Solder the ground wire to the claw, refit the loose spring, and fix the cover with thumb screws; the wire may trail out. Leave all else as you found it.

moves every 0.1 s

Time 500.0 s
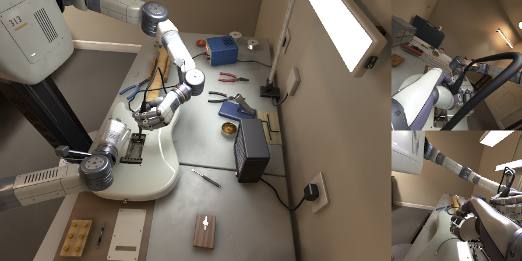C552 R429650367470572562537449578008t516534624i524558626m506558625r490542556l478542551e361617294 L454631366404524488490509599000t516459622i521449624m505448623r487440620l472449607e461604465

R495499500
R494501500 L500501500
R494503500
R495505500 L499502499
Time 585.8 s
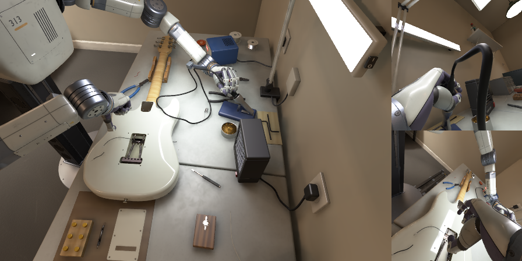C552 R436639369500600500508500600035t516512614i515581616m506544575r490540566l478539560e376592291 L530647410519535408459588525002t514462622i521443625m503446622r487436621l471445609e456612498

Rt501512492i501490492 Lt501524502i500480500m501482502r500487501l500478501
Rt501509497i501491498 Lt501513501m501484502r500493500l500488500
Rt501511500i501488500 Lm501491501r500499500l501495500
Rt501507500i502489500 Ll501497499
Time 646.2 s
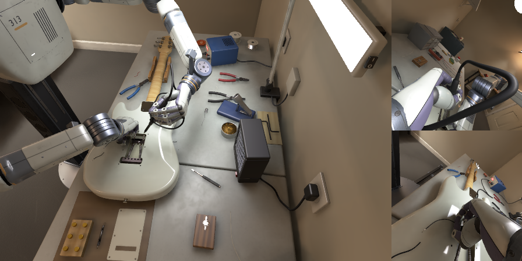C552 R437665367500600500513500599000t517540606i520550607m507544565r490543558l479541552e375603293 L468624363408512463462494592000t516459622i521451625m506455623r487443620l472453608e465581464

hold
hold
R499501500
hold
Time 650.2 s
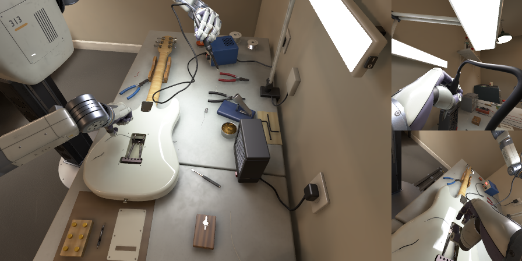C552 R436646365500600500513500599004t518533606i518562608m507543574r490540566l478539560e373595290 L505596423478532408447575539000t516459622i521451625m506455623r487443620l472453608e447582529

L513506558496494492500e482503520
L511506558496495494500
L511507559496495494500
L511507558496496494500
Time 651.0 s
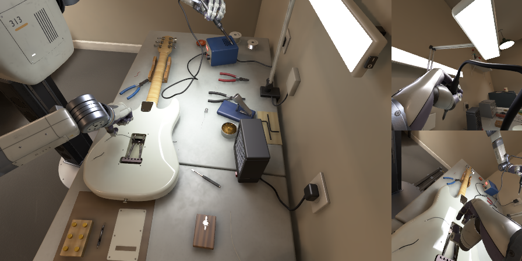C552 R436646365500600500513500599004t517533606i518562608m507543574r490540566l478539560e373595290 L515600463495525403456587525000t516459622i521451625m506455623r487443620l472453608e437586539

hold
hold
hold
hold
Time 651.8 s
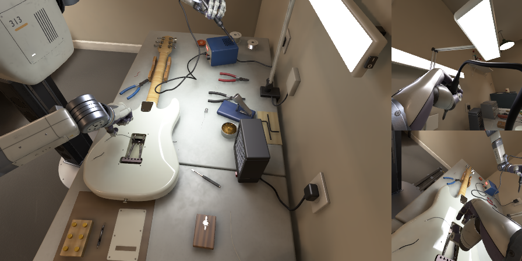C552 R436646365500600500513500599004t517533606i518562608m507543574r490540566l478539560e373595290 L515600466496524403457587524000t516459622i521451625m506455623r487443620l472453608e437586539

hold
hold
hold
hold
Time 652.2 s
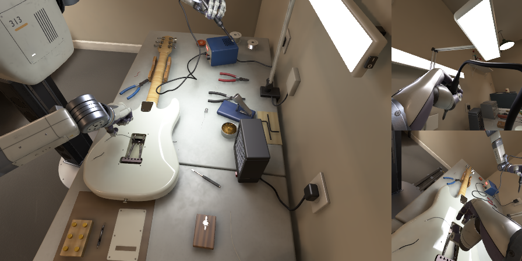C552 R436646365500600500513500599004t517533606i518562608m507543574r490540566l478539560e373595290 L515600465496524403457587524000t516459622i521451625m506455623r487443620l472453608e437586539

hold
hold
hold
hold
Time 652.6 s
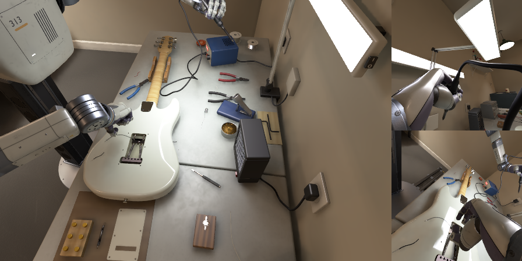C552 R436646365500600500513500599004t517533606i518562608m507543574r490540566l478539560e373595290 L515600465496524403457587524000t516459622i521451625m506455623r487443620l472453608e437586539

hold
hold
Rt500496506i499505507m499500506
Rt500483515i498518515m499505523
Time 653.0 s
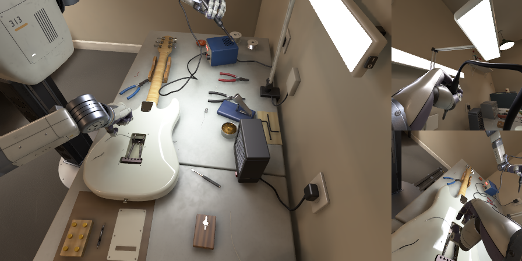C552 R436646365500600500513500599006t517532608i517563610m506543576r490540566l478539560e373595290 L515600465496524403457587524000t516459622i521451625m506455623r487443620l472453608e437586539

Rt501467517i501533515m498528543
Rt500462510i504533508m499550541
Rt499474502i506521501m498553524
Rt497487498i506510499m503533506
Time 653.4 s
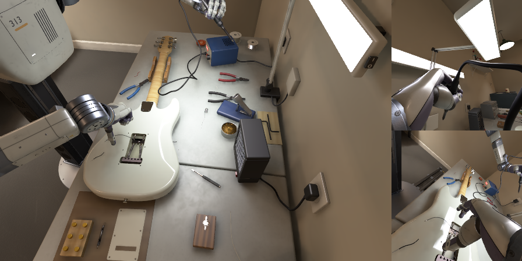C552 R436646365500600500513500599088t518492624i520601625m504589625r490540566l478539560e373595290 L515600465496524403457587524000t516459622i521451625m506455623r487443620l472453608e437586539

Ri504505499m502517501 Li496526484
Rm502507500 Lt503465480m499508495
hold
hold
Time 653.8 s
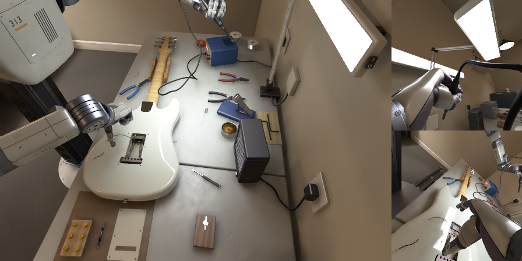C552 R436646365500600500513500599096t515488623i524606624m506606626r490540566l478539560e373595290 L515600465496524403457587524000t516459622i521452624m507455623r487443620l472453608e437586539

R507497503500506500500t500512501i500493501m500493499 Lm498507495
R515494507500513500500t500517501i500488501m500488500 Lt503464479i496526484
R525489512500521500500t500515501i500489500m500488500
R531487515500526500500t500513500i500493499m500487500
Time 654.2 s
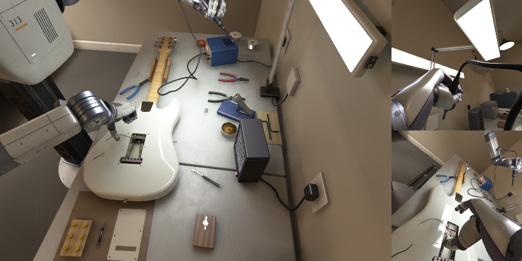C552 R441645366500600500526500596076t515503624i524593626m506595625r490540566l478539560e375594290 L515600465496524403457587524000t516459622i521452624m507455623r487443620l472454608e437586539

R536486517500529500500t500514500i500491499m500488500 Lt503464480
R538488518500530500500t500514500i500488500m500488500
R540490521500531500500t500512500i500488500m500488500
R542492524500531500500t500509500i500488500m500488500e536492519
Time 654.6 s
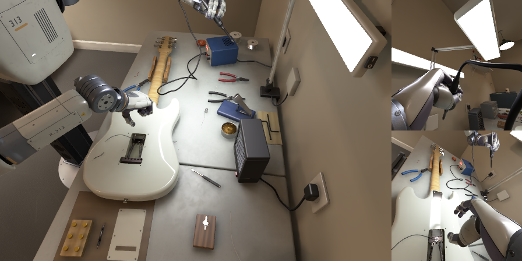C552 R455640373499600500560500580046t515520624i524581625m506579625r490540566l478539560e385593294 L515600465496524403457587524000t516459622i521452624m507455623r487443620l472454608e437586539

R544496527500531500500t500501500i500488500m500489500e540496525
R546499529500531500500t500502500i500495500m500495500e543499531
R547502531500530500500t500502500i500495500m500497500
R548504531499529499500t500504499i500499499l501500499
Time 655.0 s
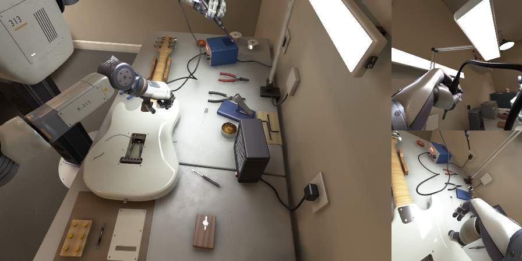C552 R472639383499600500586501551032t515523624i524571625m506570625r490540566l478539560e400592305 L515600465496524403457587524000t516459622i521452624m507455623r487443620l472454608e437586539

R547505531499528499500t500502500i500497500l501500500
R547505532500529499500t500503500m500498500
R547506532500529500500t500500501m500499500
R546507532500529500500t500499500
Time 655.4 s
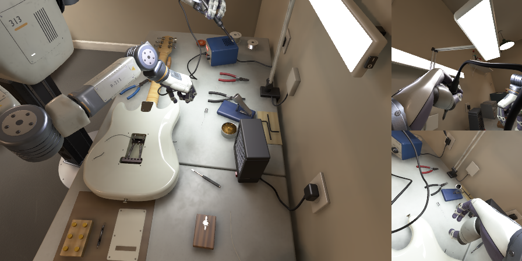C552 R490640394500600500599500517026t515527624i524568625m506568625r490540566l479539560e415594323 L515600465496524403457587524000t516459622i521452624m507455623r487443620l472453608e437586539

R544512532499528500500e532502565
R541519533499526500500e526504567
R534529532499522500500e519509566
R528536530500518500500e512515563
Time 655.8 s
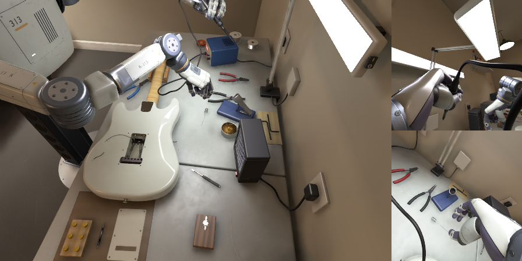C552 R505646406499600500599501483028t515525624i524568625m506568625r490540566l479539560e426595347 L515600466496524403457587524000t516459622i521452624m507455623r487443620l472454608e437586539

R520537525500514500500e505515553
R515531519500510499500
R508520512500506499500
hold
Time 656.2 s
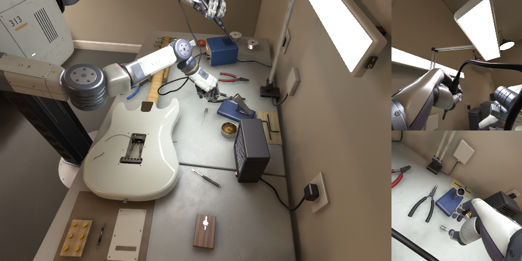C552 R512658414500600500595500469028t515525624i524568625m506568625r490540566l479539560e428600364 L515600466496524403457587524000t516459622i521452624m507455623r487443620l472454608e437586539

hold
hold
R500509499
R500518499
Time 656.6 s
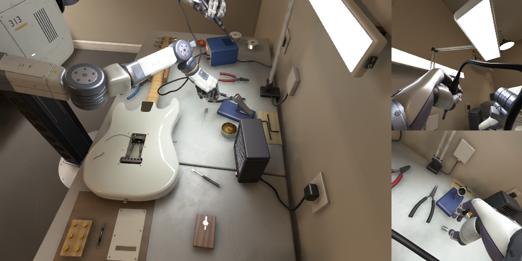C552 R512659414500600500595500469028t515525624i524568625m506568625r490540566l479539560e428601365 L515600465496524403457587524000t516459622i521452624m507455623r487443620l472454608e437586539

R499529499
R499532498500499500500
R499530499
R500524499
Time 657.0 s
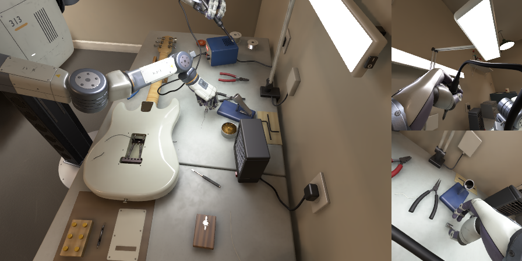C552 R512670413500600500595500470028t515525624i524568625m506568625r490540566l479539560e426606367 L515600465496524403457587524000t516459622i521452624m507455623r487443620l472454608e437586539

R500515501
hold
hold
hold
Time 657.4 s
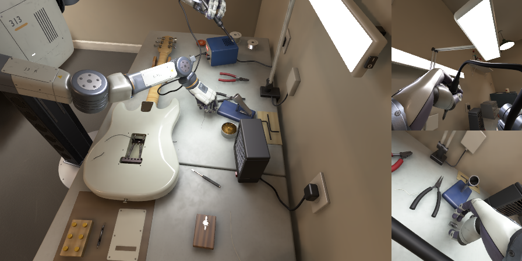C552 R512674414500600500595500470028t515525624i524568625m506568625r490540566l479539560e425608368 L515600466496524403457587524000t516459622i521452624m507455623r487443620l472454608e437586539

hold
R500501499
R500503500
R500504500
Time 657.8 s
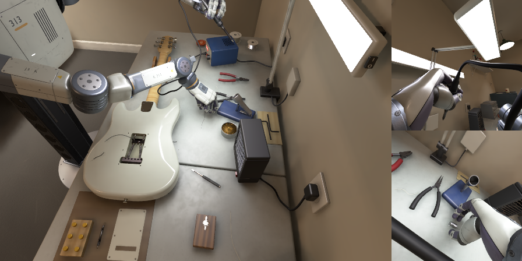C552 R512674414500600500595500470028t515525624i524568625m506568625r490540566l479539560e425608368 L515600465496524403457587524000t516459622i521452624m507455623r487443620l472454608e437586539

R500504500
R500504500
R499505500
R499505500
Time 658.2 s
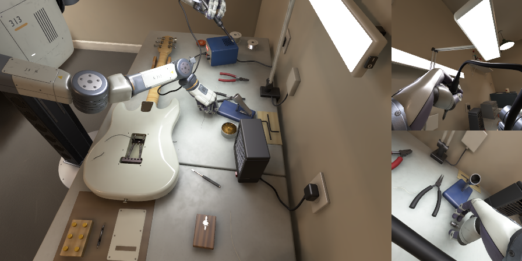C552 R512676414500600500595500470028t515525624i524568625m506568625r490540566l479539560e425609369 L515600465496524403457587524000t516459622i521452624m507455623r487443620l472454608e437586539

R500504500
R500500500
hold
Ri500501500
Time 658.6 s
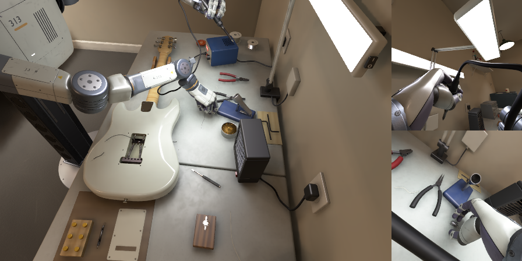C552 R512676414500600500595500470028t515525624i524568625m506568625r490540566l479539560e425609369 L515600465496524403457587524000t516459622i521452624m507455623r487443620l472454608e437586539

Ri500501500
hold
hold
Rt500505500i500495500m500495500
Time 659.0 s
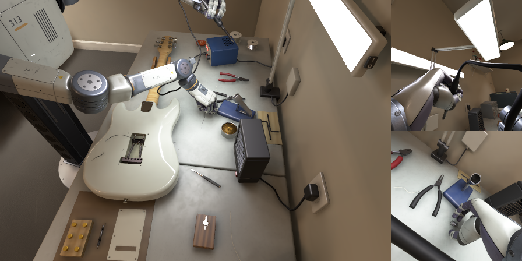C552 R512676414500600500595500470028t515525624i524569625m506568625r490540566l479539560e425609369 L515600465496524403457587524000t516459622i521452624m507455623r487443620l472454608e437586539

hold
R500501500i500494500m500495500 Lr501506497l500502499
Rt500504500i500494500m500495500
Ri500494500m500495500
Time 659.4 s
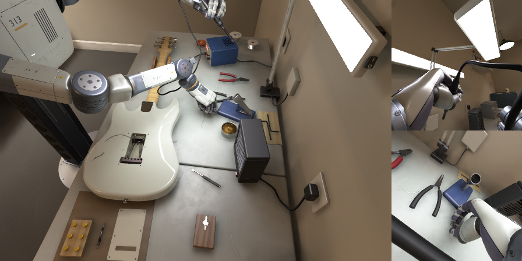C552 R512676414500600500595500470017t515530624i524562626m506561625r490540566l479539560e425609369 L515600465496524403457587524000t516459622i521452624m507455623r487443620l472453608e437586539

Rt500504500i500494500m500495500
Rt500504500i500494500m500495500
Rt500499500i500493500m500495500
Rt500504499i499497499m500499499
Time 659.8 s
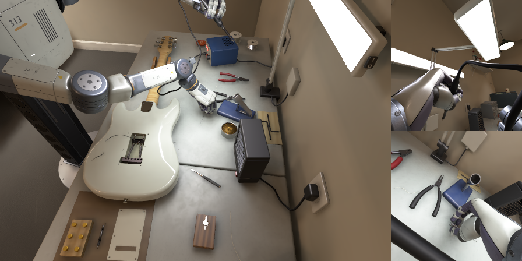C552 R512675414501600500595500470010t515531625i525556627m506557626r490540566l479539560e425609369 L515600465496524403457587524000t516459622i521452624m507455623r487443620l472453608e437586539

Rt501510497i498497498m500498498r500500498l500501498
Rt501515495i498497497m500497497r500500497l501500497
Rt501513496i499496498r500500497l501500497
Ri499494498m500494498r500500497l501500497
